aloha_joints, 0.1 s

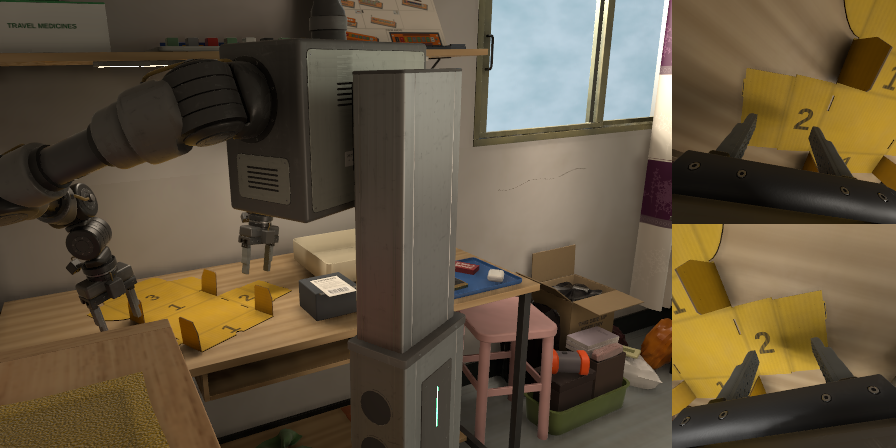R joints 64 33 -87 87 -67 -14 138, 508 -207 71, 0 19 -98, 0 -98 -19, 70. L joints 67 33 -94 88 -63 -11 140, 506 207 71, 0 -20 -98, 1 -98 20, 70. Torso joints 820. Base. Camera -579 758 593, 61 -74 -27, -78 -63 -3
[1.172, 0.581, -1.639, 1.530, -1.104, -0.193, 2.450, 0.64, 1.111, 0.578, -1.523, 1.510, -1.176, -0.241, 2.402, 0.64, 0.820, 0.000, 0.000, 0.000]

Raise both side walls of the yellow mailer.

[1.167, 0.614, -1.687, 1.546, -1.094, -0.226, 2.434, 0.64, 1.103, 0.616, -1.562, 1.524, -1.168, -0.265, 2.389, 0.64, 0.820, 0.000, 0.000, 0.000]
